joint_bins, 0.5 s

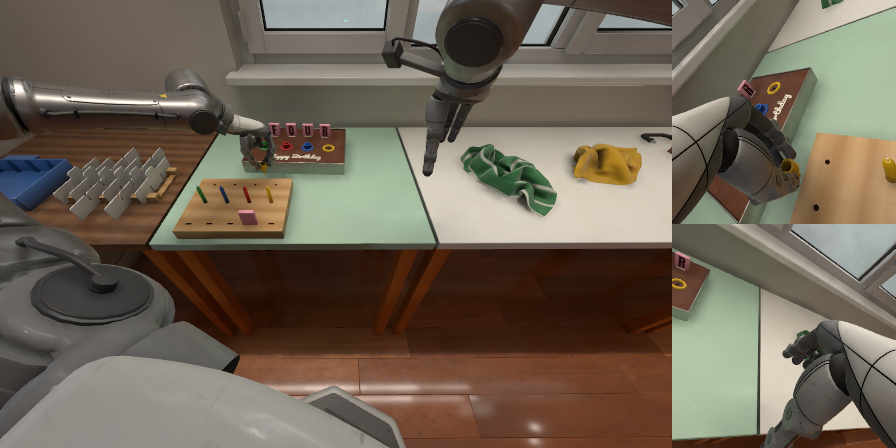R joints 106 37 -68 98 -105 92 -98, 559 53 247, 0 0 -100, 100 0 0, 104, tips 9 -10 133, 25 112 135, 7 113 135, -11 113 131. L joints 47 102 -57 118 87 -38 17, 568 481 90, 0 0 -100, -94 33 0, 15, tips 16 -35 134, 25 -66 135, 6 -66 135, -11 -44 63. Torso joints 569. Base. Camera 125 36 486, 61 29 -74, 43 -90 0

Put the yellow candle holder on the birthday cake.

128 128 128 129 128 128 129 255 128 128 128 128 128 128 128 128 128 128 128 128 159 64 133 79 111 85 129 1 128 126 127 128 130 127 128 130 127 128 126 126 128 128 128 128
